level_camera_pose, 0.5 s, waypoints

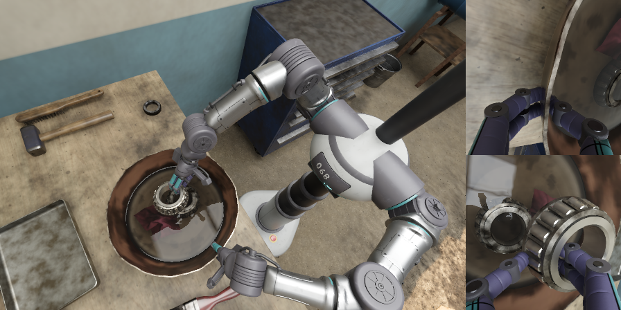R -55 548 181, -24 89 -38, -59 -45 -67, 14, tips 0 -16 94, 8 9 97, -8 9 97. L 47 630 43, -28 91 29, -64 -40 65, 0, tips 0 5 95, 8 -3 96, -8 -4 96. Camera 710, 12 88 45, 99 -14 0
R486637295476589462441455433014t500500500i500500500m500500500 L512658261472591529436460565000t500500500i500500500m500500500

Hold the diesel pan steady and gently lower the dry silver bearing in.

R496654281478588458443454432000t500525487i500478487m500478487 L512657261472591529436460565000t500475480i500518487m500519487
